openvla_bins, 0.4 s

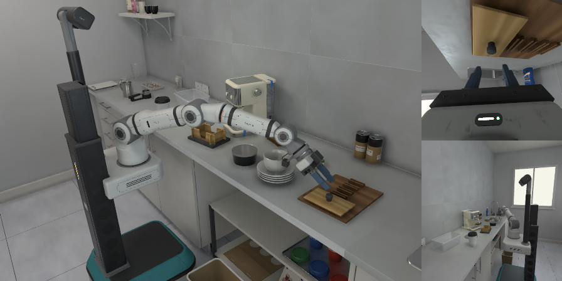R 413 147 1219, 64 76 -12, 55 -35 76, 48. Base. Camera 758, -6 -91 -41

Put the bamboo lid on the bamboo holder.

129 129 126 130 131 127 110 128 128 128
